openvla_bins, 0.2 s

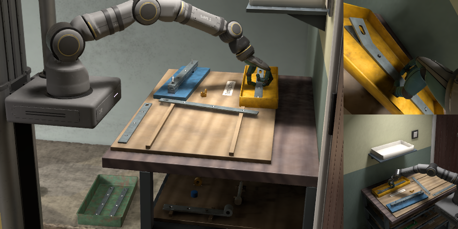R 300 -94 1960, -1 95 30, 99 5 -12, 9, tips 15 22 91, 14 54 93, 5 32 58. Base. Camera 622, 0 -94 -35

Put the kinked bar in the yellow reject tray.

128 128 128 128 128 128 33 128 122 130 127 134 130 128 129 128 128 128 128
